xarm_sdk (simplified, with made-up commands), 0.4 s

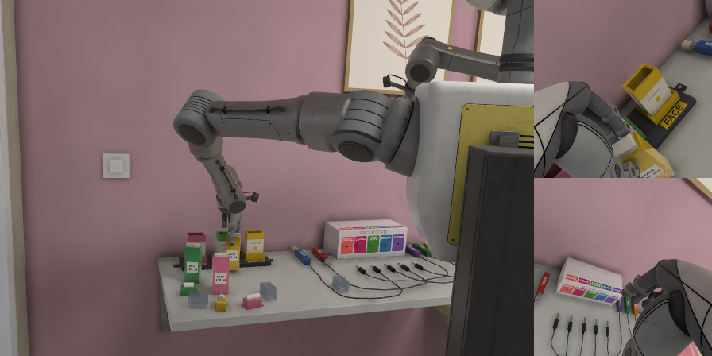R 611 93 455, 0 0 -100, 100 0 0, 104, tips 9 -10 133, 25 112 135, 7 113 135, -11 113 131. L 659 583 113, 0 0 -100, -99 -12 0, 19, tips 15 -30 134, 25 -65 136, 6 -65 135, -11 -43 66. Camera -765 304 563, 98 12 -17, 13 -99 5
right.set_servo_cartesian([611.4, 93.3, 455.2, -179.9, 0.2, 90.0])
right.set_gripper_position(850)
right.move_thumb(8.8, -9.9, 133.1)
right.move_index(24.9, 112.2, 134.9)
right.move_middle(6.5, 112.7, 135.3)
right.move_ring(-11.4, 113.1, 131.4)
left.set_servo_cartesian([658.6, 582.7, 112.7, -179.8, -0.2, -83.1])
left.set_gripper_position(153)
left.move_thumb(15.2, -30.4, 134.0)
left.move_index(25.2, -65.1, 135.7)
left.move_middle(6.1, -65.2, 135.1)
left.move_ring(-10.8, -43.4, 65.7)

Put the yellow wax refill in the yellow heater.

right.set_servo_cartesian([610.6, 92.5, 455.6, -179.9, 0.1, 90.0])
left.set_servo_cartesian([668.6, 576.1, 191.8, -180.5, 0.0, -76.6])
left.set_gripper_position(32)
left.move_thumb(16.9, -53.4, 126.3)
left.move_index(23.2, -52.3, 131.4)
left.move_middle(5.7, -54.6, 130.7)
left.move_ring(-10.8, -45.3, 60.7)
